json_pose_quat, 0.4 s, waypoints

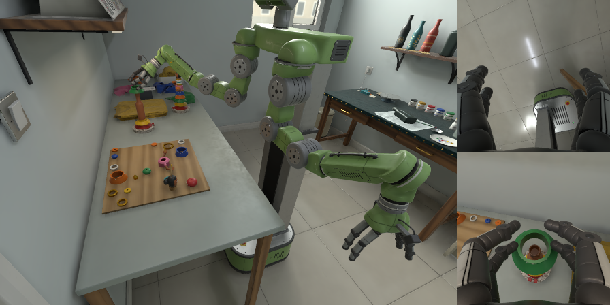R 615 -491 284, 79 21 -58, 26 -97 -1, 32, tips 18 -26 145, 18 23 144, -18 34 146, -18 -33 146. L 29 659 124, -2 19 -98, 93 -36 -9, 126, tips 18 74 147, 18 -74 147, -18 -74 147, -18 74 147. Base. Camera 556 833 664, -31 -77 -56, -94 35 4
{"right": {"position": [0.615, -0.491, 0.284], "rotation": [0.063, -0.880, -0.115, -0.456], "gripper": 0.032, "thumb": [0.018, -0.026, 0.145], "index": [0.018, 0.023, 0.144], "middle": [-0.018, 0.034, 0.146], "ring": [-0.018, -0.033, 0.146]}, "left": {"position": [0.029, 0.659, 0.124], "rotation": [0.084, -0.822, -0.562, -0.043], "gripper": 0.126, "thumb": [0.018, 0.074, 0.147], "index": [0.018, -0.074, 0.147], "middle": [-0.018, -0.074, 0.147], "ring": [-0.018, 0.074, 0.147]}, "base": [0.000, 0.000, 0.000]}

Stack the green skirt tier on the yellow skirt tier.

{"right": {"position": [0.615, -0.491, 0.176], "rotation": [0.063, -0.880, -0.115, -0.457], "index": [0.018, 0.022, 0.144], "middle": [-0.018, 0.023, 0.144], "ring": [-0.018, -0.022, 0.144]}}
